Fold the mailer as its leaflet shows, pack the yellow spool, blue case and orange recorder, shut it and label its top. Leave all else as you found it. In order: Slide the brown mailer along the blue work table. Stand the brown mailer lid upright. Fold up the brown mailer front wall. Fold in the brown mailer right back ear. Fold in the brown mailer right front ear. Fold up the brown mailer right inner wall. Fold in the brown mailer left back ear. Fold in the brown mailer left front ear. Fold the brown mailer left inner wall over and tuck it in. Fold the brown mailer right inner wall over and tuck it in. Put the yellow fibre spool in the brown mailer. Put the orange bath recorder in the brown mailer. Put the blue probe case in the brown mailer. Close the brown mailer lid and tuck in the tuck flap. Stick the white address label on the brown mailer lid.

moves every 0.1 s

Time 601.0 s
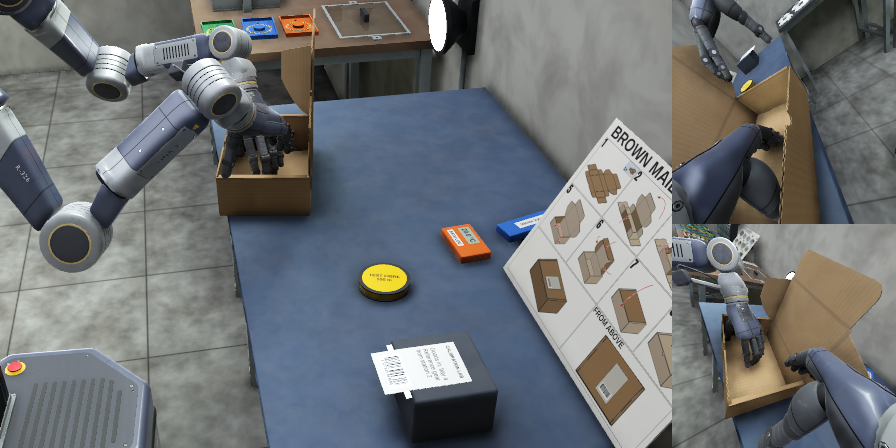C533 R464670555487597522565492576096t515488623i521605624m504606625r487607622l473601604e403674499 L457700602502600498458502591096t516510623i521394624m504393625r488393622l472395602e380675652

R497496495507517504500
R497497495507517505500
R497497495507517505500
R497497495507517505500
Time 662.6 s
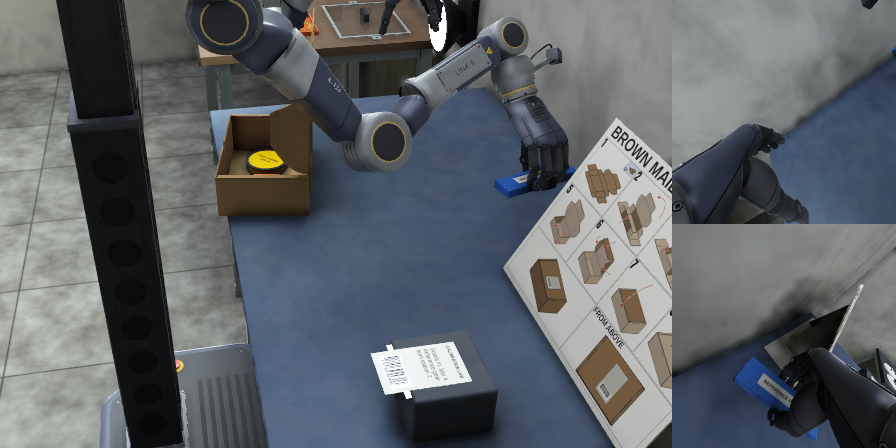C533 R586677551500600500556500417037t516519624i521571625m504570625r487569622l473566609e512650525 L536646648500600500402500479094t515508624i521399625m504398625r488399622l472399604e467656660

R470497489500481500500
R471497490500481500500
R472498490500481500500
R472498490499481500500
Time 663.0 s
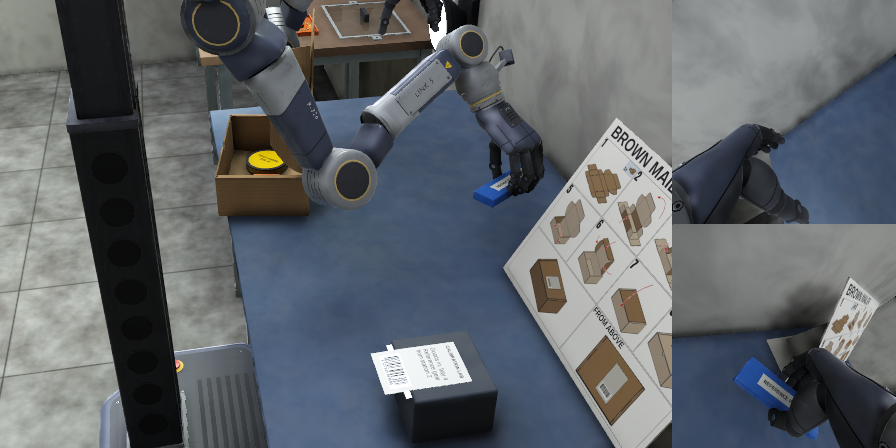C533 R573676546500600501578500437036t515518624i521570625m504570625r488569622l473566609e499659516 L536646648500600500402500479094t515508624i521399625m504398625r488399622l472399604e467656660

R472497490499481500500e469514485
R471497489500481501500
R471498489500481501500
R472498489500481500500
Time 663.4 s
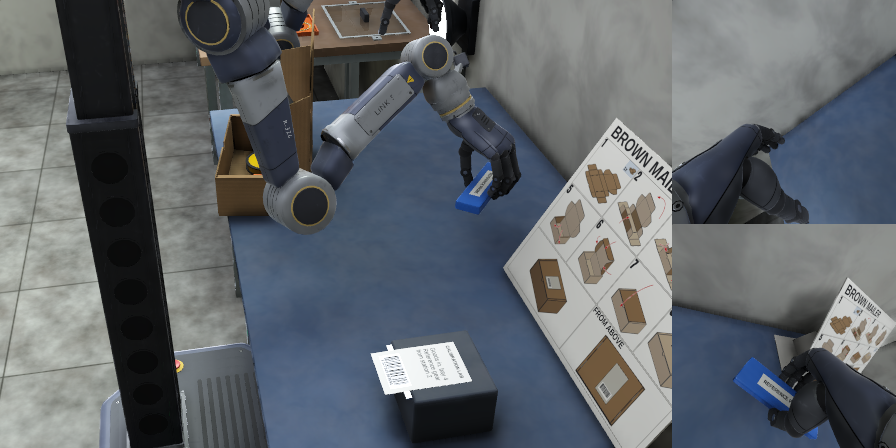C533 R561675542500600500593500462036t515518624i521570625m504570625r488569622l473566609e483666511 L536646648500600500402500479094t515508624i521399625m504398625r488399622l472399604e467656660

R472497489500481500500
R471497490500481500500
R471498490500481500500
R472498490500481500500
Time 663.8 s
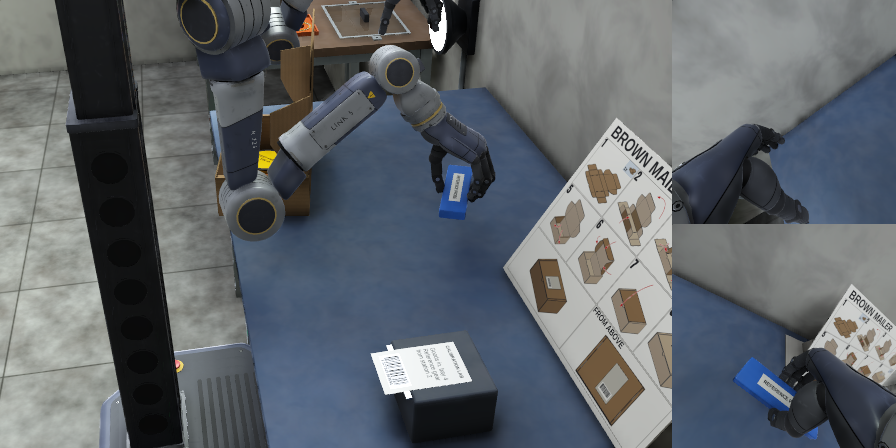C533 R549674537500600501599500490036t515518624i521570625m504570625r488569622l473566609e465670517 L536646648500600500402500479094t515508624i521399625m504398625r488399622l472399604e467656660

R472497490499481500500
R471497489499481500500
R473498490500482500500
R483499494500489500500
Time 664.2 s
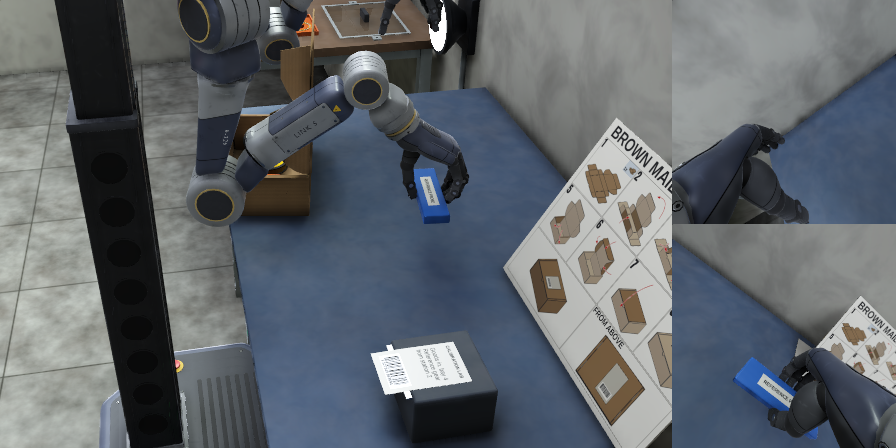C533 R537673533501600501598499518036t515518624i521570625m504570625r488569622l473566609e451670528 L536646648500600500402500479094t515508624i521399625m504398625r488399622l472399604e467656660

R494499497
R499500499499499501500
hold
hold
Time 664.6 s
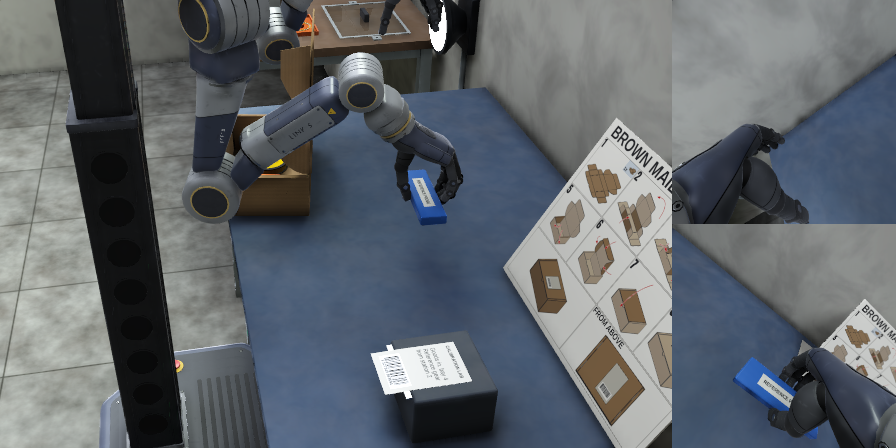C533 R536673532500600500598500521036t515518624i521570625m504570625r488569622l473566609e451670529 L536646648500600500402500479094t515508624i521399625m504398625r488399622l472399604e467656660

B495502498
B486505495
B475509492
R495497500 B466513489
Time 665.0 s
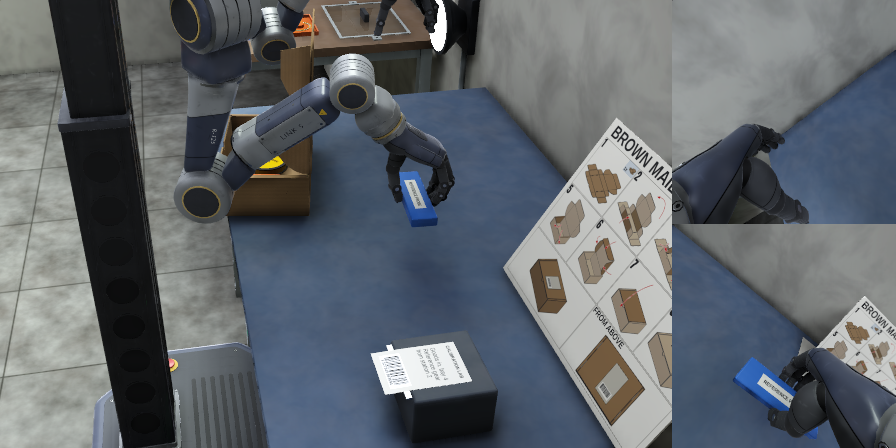C533 R531674532500600500598500520036t515518624i521570625m504570625r488569622l473566609e444670529 L533647647500600500402500480094t515508624i521399625m504398625r488399622l472399604e462656660

B458516485
B451519482
B445521481
B441523480
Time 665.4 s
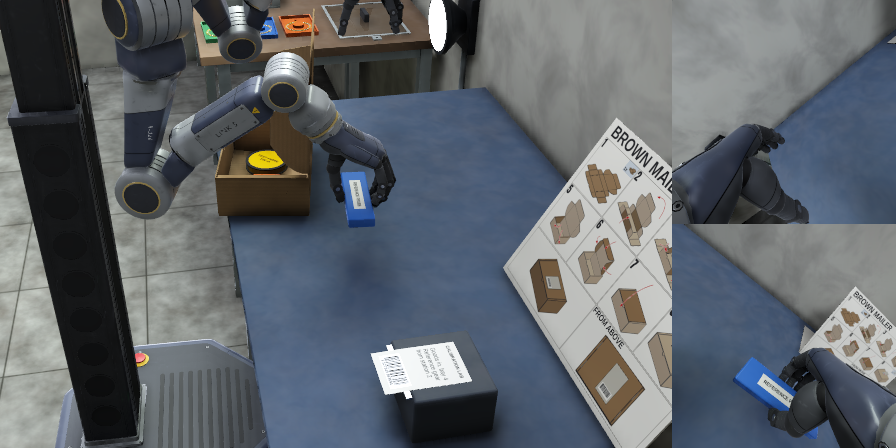C533 R506673530500600500599500515036t515518624i521570625m504570625r488569622l473566609e420670532 L513646645500600500401500485094t515508624i521399625m504398625r488399622l472399604e445656662

B439524479
B438524478
B439524478
Rt499522495m501494499r500497499 B441523479
